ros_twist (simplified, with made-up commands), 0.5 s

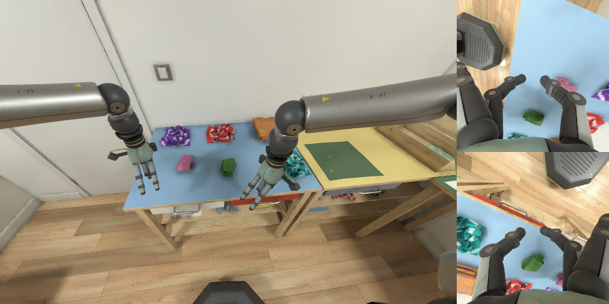R 451 -154 925, 0 -1 -100, -59 81 0, 24, tips 0 -22 145, 23 102 129, 0 20 147, -23 102 129. L 538 297 935, 0 0 -100, 95 30 0, 24, tips 0 22 145, 23 -103 129, 0 -20 147, -23 -100 132. Base. Camera 139 0 1412, 72 -2 -69, -3 -100 0

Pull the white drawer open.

right_twist: {linear: {x: -0.001, y: -0.002, z: 0.000}, angular: {x: 0.00, y: 0.00, z: 0.00}}
right_gripper: {position: 0.024}
right_thumb: {thumb_x: 0.000, thumb_y: 0.000, thumb_z: 0.000}
right_index: {index_x: 0.000, index_y: 0.000, index_z: 0.000}
right_middle: {middle_x: 0.000, middle_y: 0.000, middle_z: 0.000}
right_ring: {ring_x: 0.000, ring_y: 0.000, ring_z: 0.000}
left_twist: {linear: {x: -0.001, y: -0.002, z: 0.001}, angular: {x: 0.00, y: 0.00, z: 0.00}}
left_gripper: {position: 0.025}
left_thumb: {thumb_x: 0.000, thumb_y: 0.000, thumb_z: 0.000}
left_index: {index_x: 0.000, index_y: 0.000, index_z: 0.000}
left_middle: {middle_x: 0.000, middle_y: 0.000, middle_z: 0.000}
left_ring: {ring_x: 0.000, ring_y: 0.000, ring_z: 0.000}
cmd_vel: {linear: {x: -0.208, y: -0.153}, angular: {z: 0.111}}
